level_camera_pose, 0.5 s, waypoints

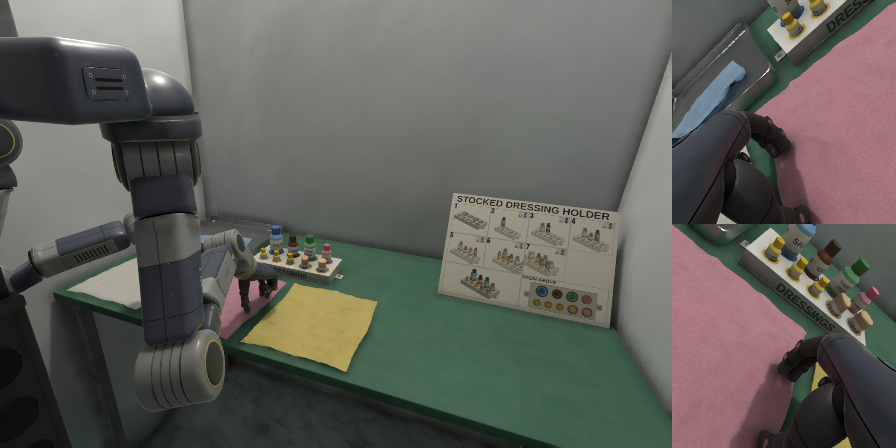R -193 520 777, 1 100 2, 38 -2 93, 60, tips 15 9 124, 24 84 125, 6 84 125, -10 40 66, -21 39 59. L -389 521 859, 1 100 1, -38 1 -92, 60, tips 15 -10 124, 24 -84 125, 6 -85 125, -10 -40 66, -21 -39 59. Base. Camera 541, 1 36 93, 100 -3 0
R452630444501600502538498593060t500500500i500500500m500500500r500500500l500500500 L403630465501600501462501408060t500500500i500500500m500500500r500500500l500500500 B500500500

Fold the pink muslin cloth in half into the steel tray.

R452632444501600503537497593060r500501500l501500499 L403632465501600502463503407060t500499500l500499499
